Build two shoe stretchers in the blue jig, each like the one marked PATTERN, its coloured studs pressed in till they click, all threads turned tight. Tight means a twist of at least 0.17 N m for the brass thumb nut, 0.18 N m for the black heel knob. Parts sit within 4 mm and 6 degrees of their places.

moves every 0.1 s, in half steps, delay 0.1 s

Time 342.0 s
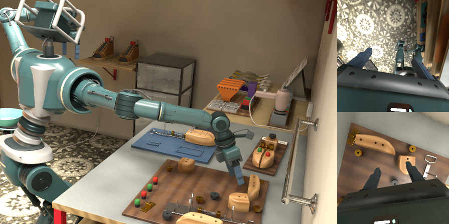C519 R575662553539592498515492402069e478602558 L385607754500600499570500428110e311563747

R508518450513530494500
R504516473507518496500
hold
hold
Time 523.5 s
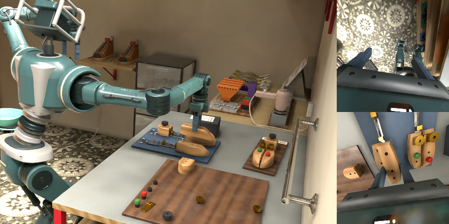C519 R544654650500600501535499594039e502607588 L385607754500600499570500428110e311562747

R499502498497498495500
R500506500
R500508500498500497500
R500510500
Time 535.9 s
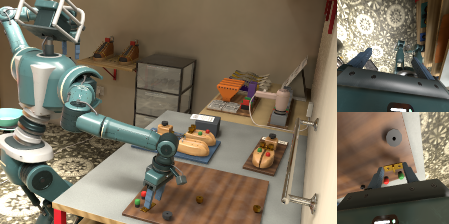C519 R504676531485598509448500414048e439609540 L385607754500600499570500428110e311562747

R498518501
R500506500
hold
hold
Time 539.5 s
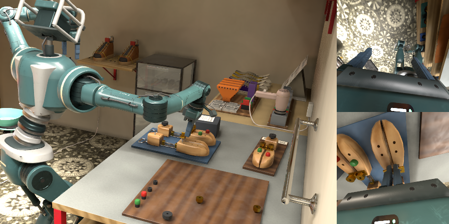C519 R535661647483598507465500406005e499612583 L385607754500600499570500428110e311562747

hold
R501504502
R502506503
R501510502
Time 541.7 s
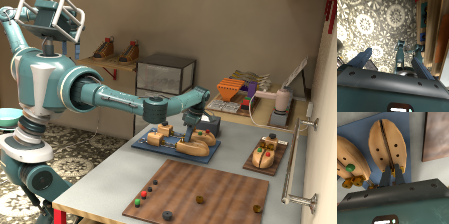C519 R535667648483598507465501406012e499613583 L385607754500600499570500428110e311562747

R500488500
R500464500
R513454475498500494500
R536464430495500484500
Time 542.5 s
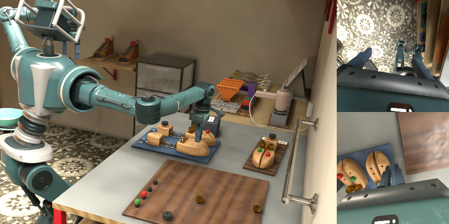C519 R547658625500600502466501406012e494611573 L385607754500600499570500428110e311562747

R561500376490500473500
R561500376488498474500
R560498379488498474500
R560498379490500473500
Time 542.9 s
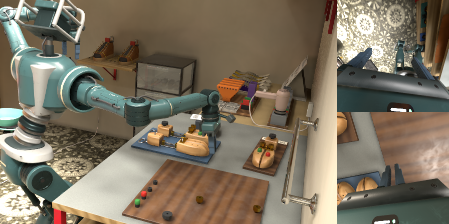C519 R560658599519598494467501406012e486610563 L385607754500600499570500428110e311562747

R559496377490500473500
R559496377490498473500
R562498378490498473500
R562498378490498473500e492504491
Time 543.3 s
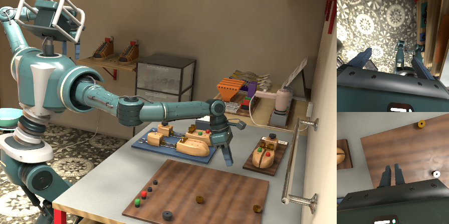C519 R573657573538592488468501405012e480608558 L385607754500600499570500428110e311562747

R560502381490500473500e501506497
R559508384490500473500e508508505
R553524397491498478500
R541542419493498481500
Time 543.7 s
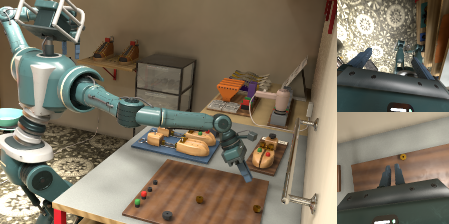C519 R586659547554582482468500405012e480609558 L385607754500600499570500428110e311562747

R529548448496500486500
R516544473497500492500
R506532491
R502516499
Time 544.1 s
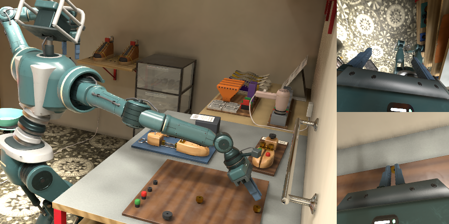C519 R591668537561577480469500405012e484611562 L385607754500600499570500428110e311562747

hold
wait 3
R501500502
R500500504
hold
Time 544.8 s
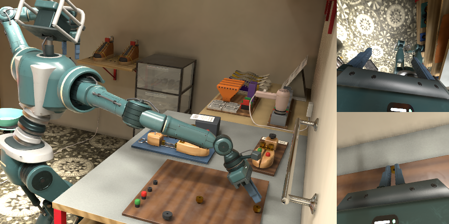C519 R591669537561577480468500405012e485611563 L385607754500600499570500428110e311562747

R500500500
hold
hold
R500502500500500500523
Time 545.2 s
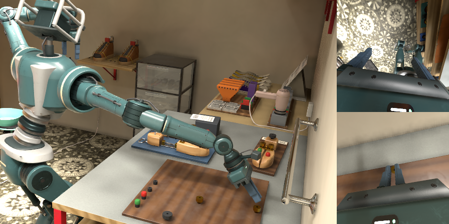C519 R591669537561577480468500405012e485611563 L385607754500600499570500428110e311562747

hold
R500500500
hold
hold
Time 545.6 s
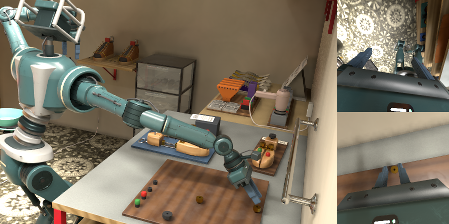C519 R591669537561577480468500405032e485611563 L385607754500600499570500428110e311562747

hold
R502512499
R502532499500504500500
R502544499
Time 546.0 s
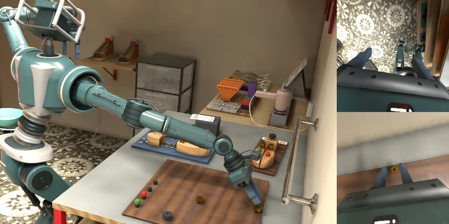C519 R591670537561577480468500405035e485612563 L385607754500600499570500428110e311562747

R502542499
R502528499
R500512500
hold
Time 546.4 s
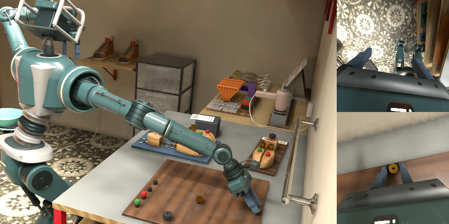C519 R591678537560577479467500406035e488614566 L385607754500600499570500428110e311562747

R500500500
hold
hold
R500500500500500500483
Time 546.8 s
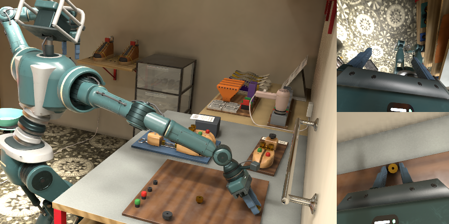C519 R591679537560577479467500406035e488614567 L385607754500600499570500428110e311562747

hold
hold
hold
hold
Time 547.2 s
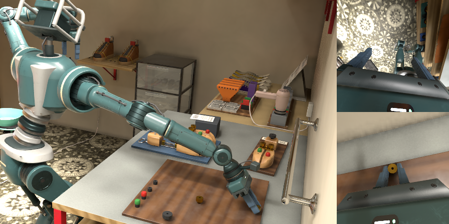C519 R591679537560577479467500406024e488614567 L385607754500600499570500428110e311562747

hold
R498488501
R498468501498498501500
R493442512497492502500
R483420530496484505500
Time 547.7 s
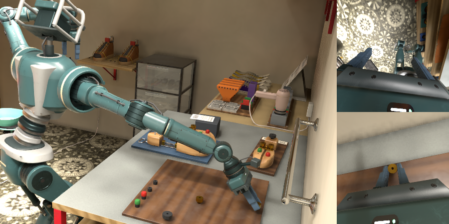C519 R591674537560577479468499405024e487613565 L385607754500600499570500428110e311562747

R469420553494480506500
R456436580497476507500
R447460600502474506500e444490457
R441482609504474507500e452498466
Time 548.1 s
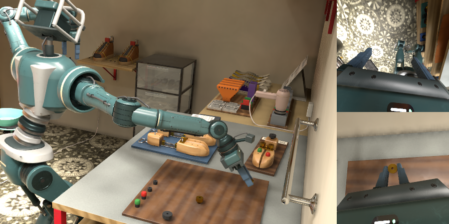C519 R584659551560579486483495402024e477608556 L385607754500600499570500428110e311562747

R440496614503472505500
R438504615503472505500
R438506615503472505500
R437504613503472505500
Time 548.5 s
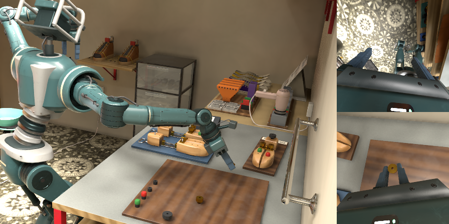C519 R571657574559580499503496400024e468607550 L385607754500600499570500428110e311562747

R436504616505472504500e486502492
R438504615505472504500e492508495
R438504615506470501500
R438504615504470500500
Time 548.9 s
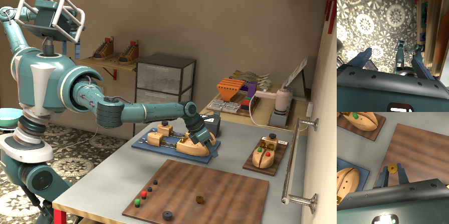C519 R557657598557581512523498403024e464607548 L385607754500600499570500428110e311562747

R435504615504472500500
R439502612504474500500
R439500612505472497500
R439500610504472495500e530512517
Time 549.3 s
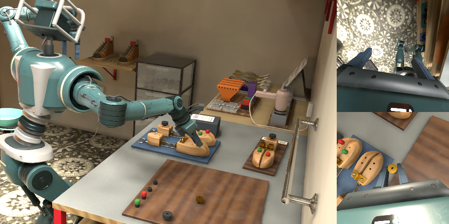C519 R544657622554580526543500410024e466606549 L385607754500600499570500428110e311562747

R444500602504476495500
R453498587504480495500
R464506563505484497500
R479514537503490498500
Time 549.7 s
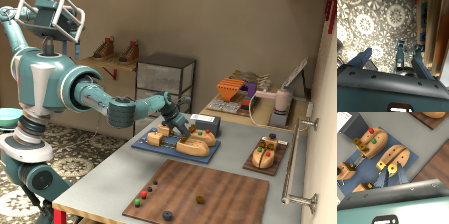C519 R532657642552577537557500418024e473608553 L385607754500600499570500428110e311562747

R491516515
hold
R500502500
hold
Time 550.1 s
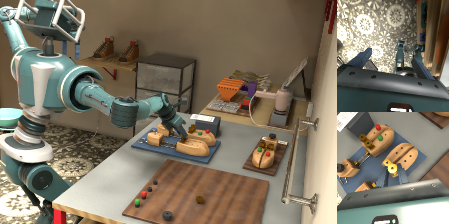C519 R531660645551576539559501420024e475608554 L385607754500600499570500428110e311562747

hold
hold
hold
R501500497
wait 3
R501502502497500499500
R502508503
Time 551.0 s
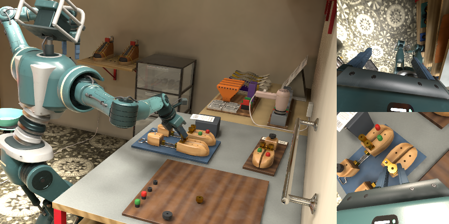C519 R531660645551576539559501420024e475608554 L385607754500600499570500428110e311562747

R502516503497500499500
R500522500
R497516499
hold
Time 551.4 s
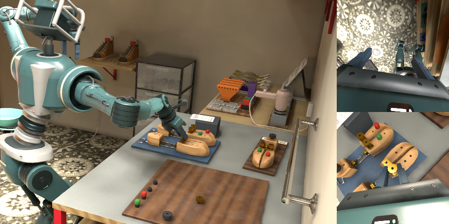C519 R531662645552577538559499420024e476608555 L385607754500600499570500428110e311562747

hold
R500500500
R500500500500498500510
R500500500500498500506
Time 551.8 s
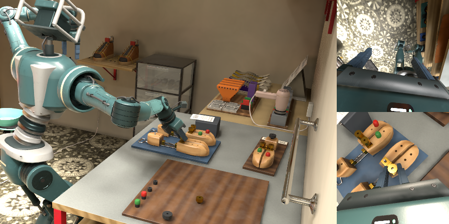C519 R531664645552577538559500419024e476608555 L385607754500600499570500428110e311562747

R500500500497500502500
R502500499490502514500
R503500501482502523500
R500500500479500530500
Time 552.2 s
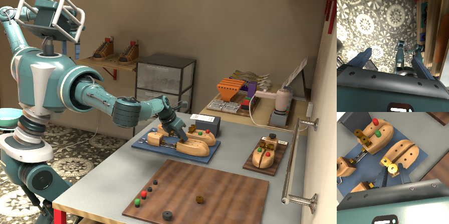C519 R531664645549580536559500420030e477608556 L385607754500600499570500428110e311562747

R498498501479500530500
R497498499479500530500
R497498499477500531500
R499498498477500531500
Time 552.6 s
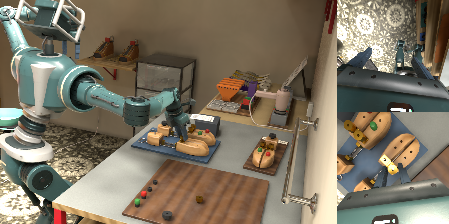C519 R531663645530593522560500420030e486610563 L385607754500600499570500428110e311562747

R499496498479500530500
R497494499479500530500
R497494499479492527500
R498498501485454517500
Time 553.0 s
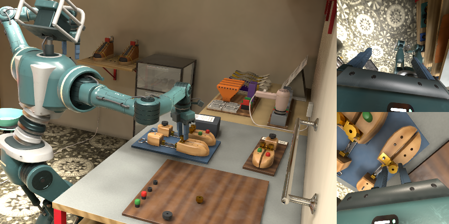C519 R530663645507600506560501420030e494611573 L385607754500600499570500428110e311562747

R500500500494414506500
R499500498499394503500
R499500498501390502500
R501500502502390499500
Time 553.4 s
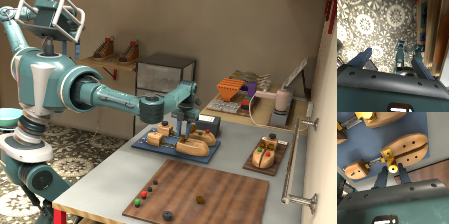C519 R530662645499600500592501461030e497612578 L385607754500600499570500428110e311562747

R503500501502388499500
R500500500500388500500e502494499
R500500500501390502500
R500500500501390502500
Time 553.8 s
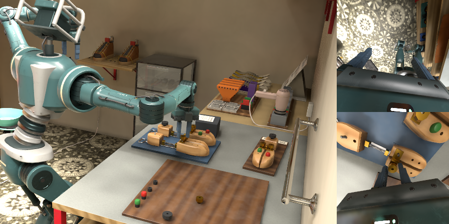C519 R530662645499600500591501540030e497612578 L385607754500600499570500428110e311562747

R499502498501390502500
R500500500500388500500
R500500500500388500500
R500500500501390502500
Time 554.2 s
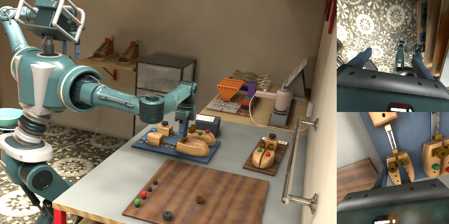C519 R530662645499600500533500594030e497612578 L385607754500600499570500428110e311562747

R500500500501388502500
R500500500501388502500
R500500500500398500500e502494499
R500500500500434500500
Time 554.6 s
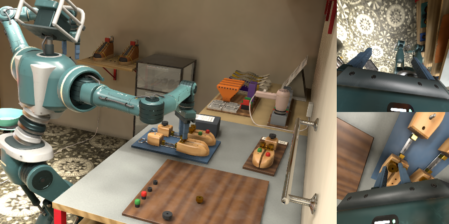C519 R530662645499600500454499589030e497612578 L385607754500600499570500428110e311562747

hold
hold
hold
R500500500500500500488
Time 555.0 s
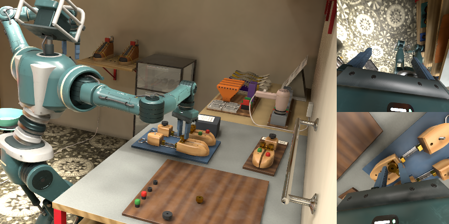C519 R530662645499600500430499572030e497611578 L385607754500600499570500428110e311562747

hold
hold
hold
R500500500500524500500
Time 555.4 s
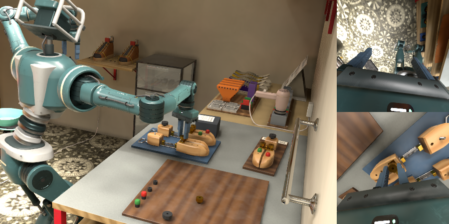C519 R530662645499600500430499572024e497611578 L385607754500600499570500428110e311562747

R500500500500568500500
R500500500500598500500
R500500500499608498500
R501500502499610498500
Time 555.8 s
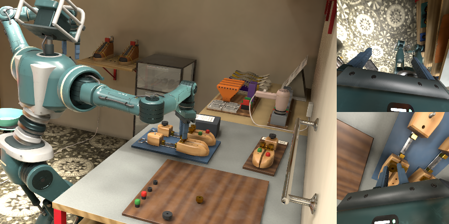C519 R530662645499600500474499597024e497611577 L385607754500600499570500428110e311562747

R501500502499610498500
R501500502499608498500
R500500500499610498500
R502500499500610500500
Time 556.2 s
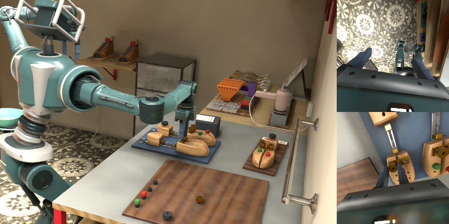C519 R530662645499600500552501585024e497612578 L385607754500600499570500428110e311562747

R502500499500608500500e502494499
R502500499499610498500
R500500500499610498500
R500500500499610498500
